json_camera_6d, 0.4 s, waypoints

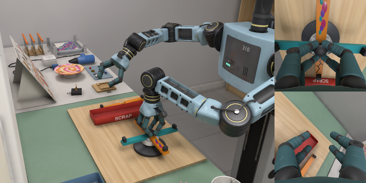R -138 -52 1249, -62 77 -16, -79 -60 13, 44, tips 19 -30 131, 19 30 131, -19 30 131, -19 -30 131. L 51 152 1098, -2 90 43, -88 19 -44, 4, tips 19 10 129, 19 -10 130, -19 -8 128, -19 9 129. Base. Camera 697, 2 -90 -43
{"right": {"position": [-0.138, -0.052, 1.249], "rotation": [-0.006, -0.205, -0.979, -0.787, -0.603, 0.131], "gripper": 0.044, "thumb": [0.019, -0.030, 0.131], "index": [0.019, 0.030, 0.131], "middle": [-0.019, 0.030, 0.131], "ring": [-0.019, -0.030, 0.131]}, "left": {"position": [0.051, 0.152, 1.098], "rotation": [0.480, 0.389, -0.786, -0.877, 0.192, -0.440], "gripper": 0.004, "thumb": [0.019, 0.010, 0.129], "index": [0.019, -0.010, 0.130], "middle": [-0.019, -0.008, 0.128], "ring": [-0.019, 0.009, 0.129]}, "base": [0.000, 0.000, 0.000]}

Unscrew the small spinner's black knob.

{"right": {"position": [-0.138, -0.052, 1.248], "rotation": [-0.006, -0.204, -0.979, -0.787, -0.603, 0.130], "gripper": 0.044, "thumb": [0.019, -0.030, 0.130], "index": [0.019, 0.030, 0.132], "middle": [-0.019, 0.030, 0.132], "ring": [-0.019, -0.030, 0.132]}, "left": {"position": [0.050, 0.151, 1.096], "rotation": [0.999, 0.035, -0.023, -0.036, 0.435, -0.900], "gripper": 0.000, "thumb": [0.018, 0.003, 0.126], "index": [0.019, 0.004, 0.122], "middle": [-0.019, 0.003, 0.123], "ring": [-0.019, -0.004, 0.122]}, "base": [0.000, 0.000, 0.000]}
